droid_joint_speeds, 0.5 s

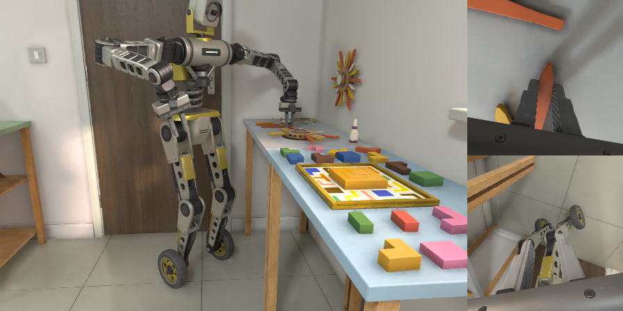R joints 70 80 -83 88 -69 79 20, 382 -410 941, -8 39 -92, -30 -89 -35, 28. L joints 19 85 -49 117 -109 66 -7, 304 386 855, 0 0 -100, 65 76 0, 17. Torso joints 467. Base. Camera 1255 -1100 1145, -65 71 -26, 74 67 0

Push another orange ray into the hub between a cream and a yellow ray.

[0.00, 0.00, 0.00, 0.00, 0.00, 0.00, 0.00, 0.75, 0.00, -0.01, 0.00, -0.01, -0.01, 0.00, -0.08, 0.93, 0.000, 0.000, 0.000, 0.000]
